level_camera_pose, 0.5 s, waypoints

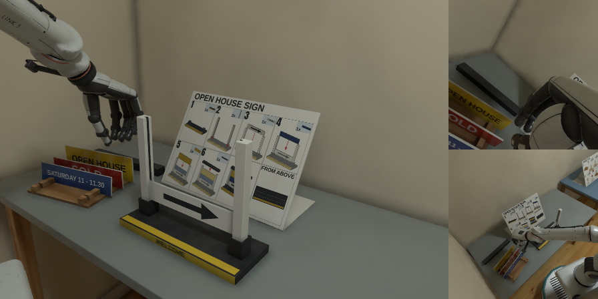R -297 295 902, 5 100 7, 42 -8 90, 13, tips 21 49 176, 30 84 178, 5 84 177, -18 85 173, -39 88 155. Base. Camera 467, 1 34 94, 100 -2 0
R426574476505600507542492590013t500500500i500500500m500500500r500500500l500500500 B500500500

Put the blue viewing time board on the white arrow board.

R395594480505599510538489592013i500501500
